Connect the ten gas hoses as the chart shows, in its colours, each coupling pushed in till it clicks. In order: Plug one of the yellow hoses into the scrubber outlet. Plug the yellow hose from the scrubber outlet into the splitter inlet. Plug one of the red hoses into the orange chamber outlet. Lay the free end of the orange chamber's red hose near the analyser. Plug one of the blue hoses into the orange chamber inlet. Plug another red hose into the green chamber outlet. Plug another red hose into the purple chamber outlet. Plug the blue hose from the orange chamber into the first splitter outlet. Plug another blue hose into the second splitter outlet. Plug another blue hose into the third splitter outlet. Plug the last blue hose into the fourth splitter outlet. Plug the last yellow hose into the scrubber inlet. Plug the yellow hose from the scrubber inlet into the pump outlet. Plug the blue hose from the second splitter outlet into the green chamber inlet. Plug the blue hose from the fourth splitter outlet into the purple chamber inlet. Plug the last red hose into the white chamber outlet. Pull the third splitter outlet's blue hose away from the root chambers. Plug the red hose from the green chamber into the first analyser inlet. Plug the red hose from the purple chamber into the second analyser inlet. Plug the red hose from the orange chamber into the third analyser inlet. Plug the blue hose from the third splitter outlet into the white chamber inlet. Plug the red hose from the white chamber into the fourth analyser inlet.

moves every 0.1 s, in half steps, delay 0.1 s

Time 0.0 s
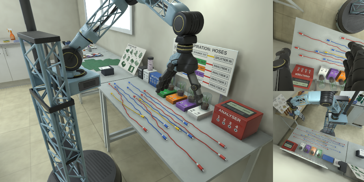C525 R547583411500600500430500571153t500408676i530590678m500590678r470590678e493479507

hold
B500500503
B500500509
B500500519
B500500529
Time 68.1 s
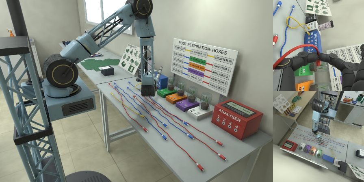C525 R531625551522512597545411501000t500486658i530616664m500510660r470616664e506501489

R524484469528544542500i500498502m500492496r500497502
R528490468531544541500t500505497i500497503r500496502
R532494470534544540500i500496503m500491495r500497502e530526469
R535500471534544538500t500506497m500490495r500497502
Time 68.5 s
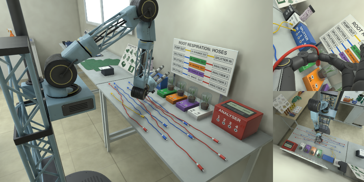C525 R537622544550504587565432466000t500486658i530614666m500509660r470612667e513504480

R539502473533544535500
R542502472536546534500t500507496i500498501m500489493r500496502
R541506473537548532500i500497502m500488493r500496502
R541510478537548530500t500508495i500496502m500487492r500496502
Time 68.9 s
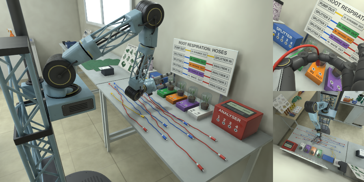C525 R546622537575500566562463431000t500487658i530610668m500509660r470609669e519511472

R546514482536546528500i500495503r500497502
R552524489527534519500t500509495i500496502m500486491r500497502
R557534497516522513500i500496502m500485491r500497502
R555544507i500496502r500497502
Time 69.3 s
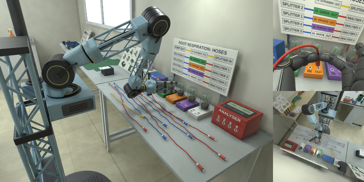C525 R557626534590503543543490410000t500487658i530605671m500509660r470605671e525520467

R552550517t500510494i500497502m500484490r500496502
R550550520500500500500i500497502m500483489r500496502
R551546523t500511494i500497502m500482489r500496502
R547534521t500511493i500496502m500482488r500497502
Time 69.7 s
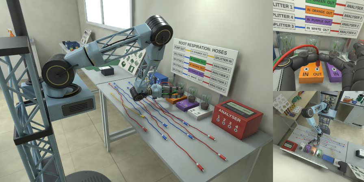C525 R568636537592503540540494409000t500487658i530601673m500509660r470601673e528530468

R542524519t500512493i500496502m500481488r500497502
R525512512i500496502r500497502
hold
Ri500498501r500497501
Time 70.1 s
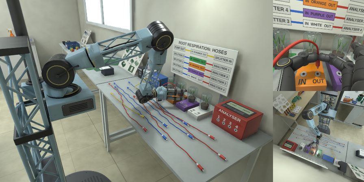C525 R576641540592503540540493409000t500487658i530597676m500509660r470597675e529533469

hold
hold
hold
R498500499
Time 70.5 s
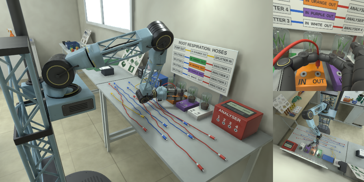C525 R576641540592503540540493409000t500487658i530596676m500509661r470594676e529533469

R494504498
R493508495
R493508495
R493508495
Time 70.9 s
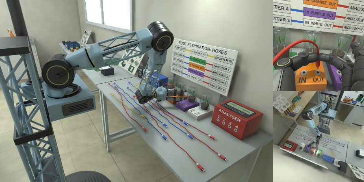C525 R574642539592504540540493409000t500487658i530596676m500509661r470595676e529534469

R493508497
R496510498
R501510498
R504510500
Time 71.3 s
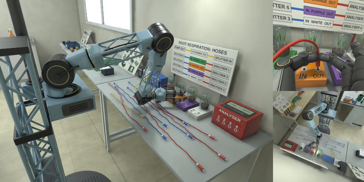C525 R573644539592503540540493409000t500487658i530596676m500509661r470595676e530536469

R506508500
R506508502
R506506502
R506506502
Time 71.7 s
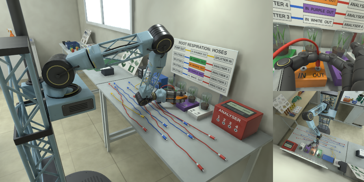C525 R575646539591503540540493409000t500487658i530596676m500509661r470595676e530537469

R504504500
R504504500
R504504500
R504506502t500509494i500498501m500484490r500499500
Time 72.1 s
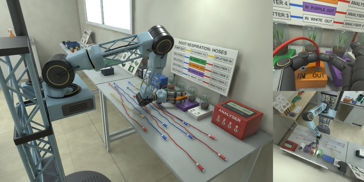C525 R576647539592503540540493409000t500487658i530596676m500509661r470595676e530538469

R498500499t500508496i500497501m500487493r500499501
R496498498i500498500
hold
Ri500501499m500487492
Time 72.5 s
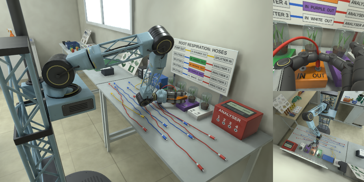C525 R576647539591503540540493409000t500487658i530593677m500509661r470594677e530538469

hold
hold
R499502493t500506496m500490494r500500499
R498506488
R497510490t500507496m500489493r500501499
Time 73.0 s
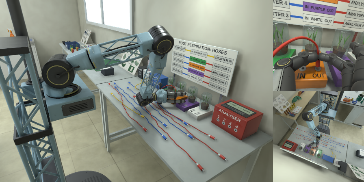C525 R575647539592503540540493409000t500487659i530594676m500509661r470593677e531538469

R498512495t500508495m500487492
R499512497t500510494m500485491
Rt500511493m500483489
Rt500512492m500482488
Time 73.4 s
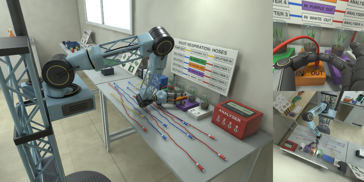C525 R575648538592503540540493409000t500487659i530594676m500509661r470594676e531539469

Rt500513492m500480487
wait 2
R499510497
R497516497
R497520497
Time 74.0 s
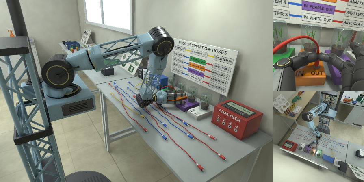C525 R575648538592503540540494409000t500487659i530594676m500509661r470594676e531540469

R499522497
R499524497
R497522497
hold
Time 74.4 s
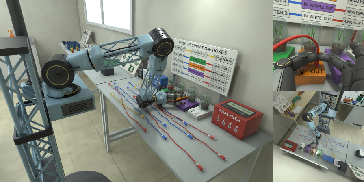C525 R575649538592502540540493409000t500487659i530594676m500509661r470595676e531541469

hold
R499522497
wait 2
R499512497
R499502497i500501500
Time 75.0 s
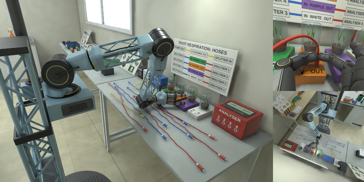C525 R575649538592503540540493409000t500487659i530594676m500509661r470595676e531541469

R498500499t500508494i500508496m500487491r500505497
Rt500499497i500520489m500500496r500513493
Rt500492500i500523486m500510499r500522487
Rt500491500i500520487m500512499r500523485
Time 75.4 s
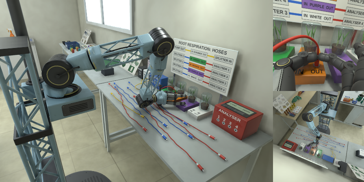C525 R575649538592503540540493409003t500485658i530611667m500510659r470607670e531540469

Rt500492500i500514490m500511501r500517488
R500500500t500496500m500505501r500510492
Rt500499499m500501500
hold
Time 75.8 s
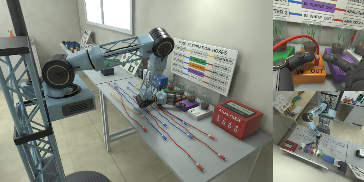C525 R575649538592503540540493409019t500478658i530623658m500520660r470624657e531540469

hold
Ri500502498
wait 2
R480498492t500498500m500502500
R456494480
R434492471499500502500
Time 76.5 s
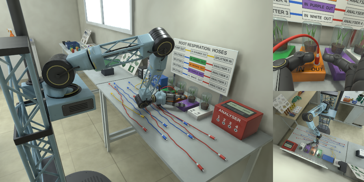C525 R571649536591504540540493409021t500477657i530623659m500521660r470624657e531540469

R418490467498500506500
R406488466489500521500
R396484464482500540500
R391480465478500549500
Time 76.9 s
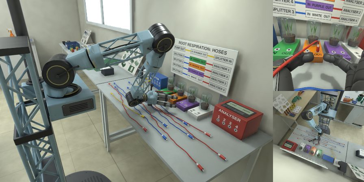C525 R552647529590521539542493409023t500476658i530623659m500522660r470624657e529530465

R393478465477500551500
R414466472478500549500e453370436
R437450479479500547500e448374404
R453444483479500546500t500500501e445384389
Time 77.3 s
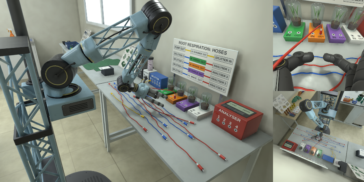C525 R533641522577555533543494410023t500476658i530623659m500522660r470624657e521505452

R466446488483498541500e441398401
R476448495485498537500e439410417
R483448495486498535500e430412437
R484450496486498533500e418408467
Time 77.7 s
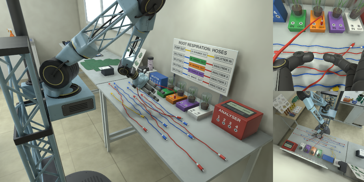C525 R527630520559577525544495411023t500476658i530623659m500522660r470624657e508486435

R484454496488498530500e411410490
R488464502491498522500
R495480502
Rt500500499
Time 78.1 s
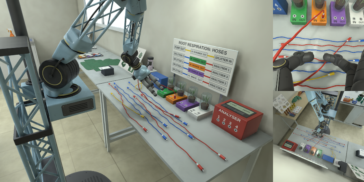C525 R524624519547586520546496411023t500476658i530623659m500522660r470624657e495472435

hold
hold
Rt500501501i500501499m500499501r500498502
Rt500514507i500485512m500497509r500480516
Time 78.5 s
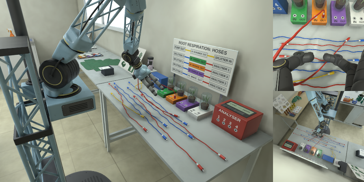C525 R524624519546586520546496411022t500477658i530623659m500522660r470624657e495472435

Rt500535511i500448528m500496521r500442531
Rt500554506i500415530m500491525r500407531
Rt500558493i500420519m500490518r500414518
Rt500546486i500448505r500444504
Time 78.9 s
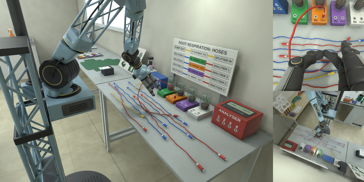C525 R524624519546586520546496411000t500515675i530545692m500529689r470543691e495472435

Rt500531484i500474499m500484500
Rt500526482i500481497m500477498r500486498
Rt500520485m500476499r500490498
R498498499501500503500t500519485m500477499r500493499
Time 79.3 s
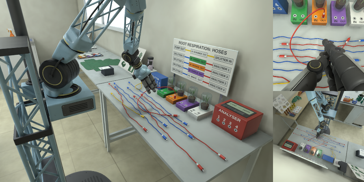C525 R524623519546586520546496411000t500525674i530514689m500541692r470515689e494472435

R491490494506496507500t500520483m500474498
R482482486513492512500t500520482m500476499
R480482481513492516500t500522480
R486486488506496517500t500521481m500478499
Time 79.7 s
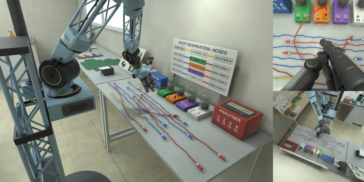C525 R521621517539588528549505413000t500523674i530512689m500539692r470512689e489468428

R490490494501498518500t500522479m500479499e454466514
R493490497500500517500t500521480m500480499e453466524
R493488495500500517500t500522479e468478511
R493490495501500518500t500522479m500482499e489494485
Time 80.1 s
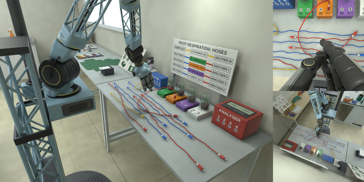C525 R519619516528592528549512413000t500521674i530512689m500538692r470512689e481462430

R493490495500500517500t500522478e512510460
R494490493492500519500t500519480m500483499e540534439
R491488494485500522500t500521480e557550434
R489488495479498526500t500522480e560554453
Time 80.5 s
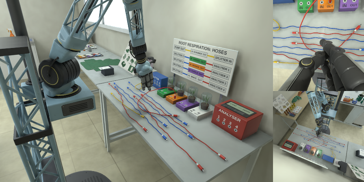C525 R517616515515596523546514412000t500519673i530512689m500536692r470512689e487467420

R487488495475498524500t500522481e554546479
R486488497470498520500e545534512
R488490497468498515500t500521482m500485499
R493494501477498508500t500522482
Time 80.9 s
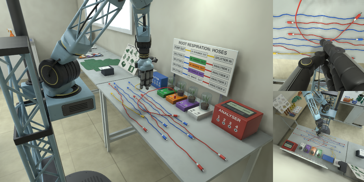C525 R514614513501600504546503411000t500519673i530512689m500536692r470511689e495474420

Rt500521483
Rt500522483m500485498
Rt500522483m500490499
Rt500516488i500501500m500493499r500501500
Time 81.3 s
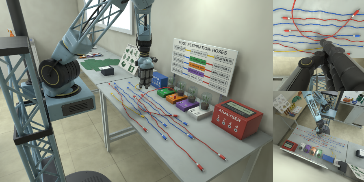C525 R514613513500600500547500412000t500518674i530512689m500537692r470511689e496475422

Rt500503497i500514502m500503499r500517502
Rt500466513i500557499m500526497r500558498
Rt500425513i500589484m500548491r500589483
Rt500399502i500591469m500550489r500590469
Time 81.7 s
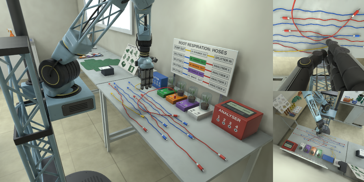C525 R514613513500600500547500412039t500492685i530561689m500554691r470561689e496475422

Rt500413490i500558472m500542487r500558472
Rm500522490
Ri500511492m500510494r500514489
Rt500491495i500508493m500503497
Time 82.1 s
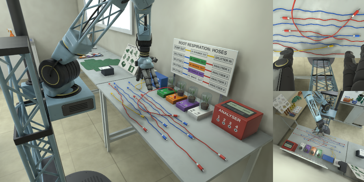C525 R514613513500600500547500412153t500408677i530619662m500590680r470620661e496475422

R503502497500502500500t500499499m500501497
R522514489500508500500t500504501m500499497
R545530479500516500500t500508501m500494497
R568546469500526500500t500511500m500492498
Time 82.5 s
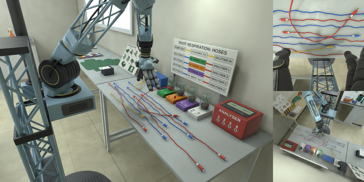C525 R518616511500600500541500409152t500410676i530621660m500585679r470624657e498477422

R583556460500532500500t500510500m500492499
R589562456499534497500t500509499m500491499
R591564457498532495500t500507500m500490500
R593564458497532492500t500507500m500489500
